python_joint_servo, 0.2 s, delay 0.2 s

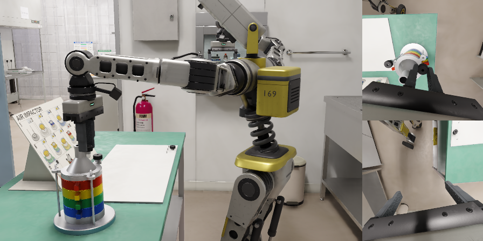R joints 135 71 -100 111 -63 115 -83, 330 -330 372, 0 0 -100, 79 61 0, 110. L joints 69 111 -65 77 -83 97 163, 198 674 237, -1 -1 -100, -26 97 -1, 24. Torso joints 466. Base. Camera -503 1298 496, 54 -82 -21, -84 -55 -1
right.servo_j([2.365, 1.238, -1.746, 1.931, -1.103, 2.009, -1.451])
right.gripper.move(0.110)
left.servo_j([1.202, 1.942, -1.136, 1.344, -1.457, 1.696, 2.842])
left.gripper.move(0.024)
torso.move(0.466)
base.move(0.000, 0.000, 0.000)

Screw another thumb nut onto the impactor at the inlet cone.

left.servo_j([1.200, 1.948, -1.194, 1.358, -1.442, 1.637, 2.839])
left.gripper.move(0.014)
